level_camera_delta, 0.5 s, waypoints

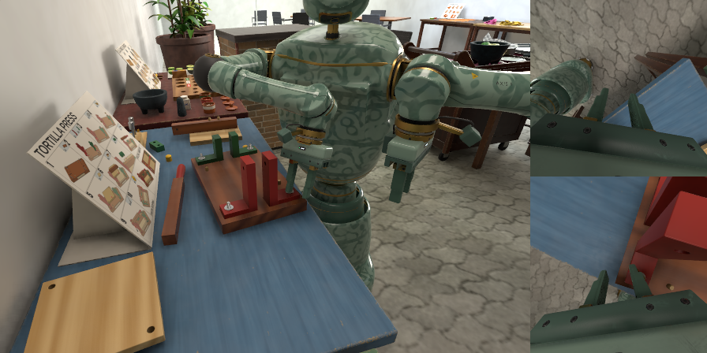R 68 412 625, -21 94 -26, -80 -1 60, 38. L 257 340 504, 0 100 0, -65 0 -76, 36. Base. Camera 483, -2 51 86, 100 3 0

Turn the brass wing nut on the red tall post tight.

R503500541499500500501 L500500500 B500500500
